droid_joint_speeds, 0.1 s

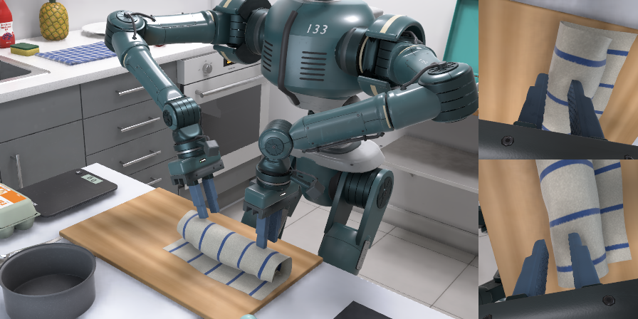R joints 94 21 -114 100 -84 46 -15, 421 24 85, 0 38 -93, 100 0 0, 23. L joints 98 45 -117 110 -91 65 -26, 423 185 83, 1 -5 -100, 100 0 1, 23. Torso joints 406. Base. Camera 1241 810 692, -70 -60 -40, -66 75 3

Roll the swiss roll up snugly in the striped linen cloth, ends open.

[-0.15, -0.13, 0.14, -0.60, 0.30, 0.16, -0.56, 0.79, 0.05, -0.27, -0.09, -0.58, 0.30, -0.08, -0.39, 0.79, 0.001, 0.000, 0.000, 0.00]
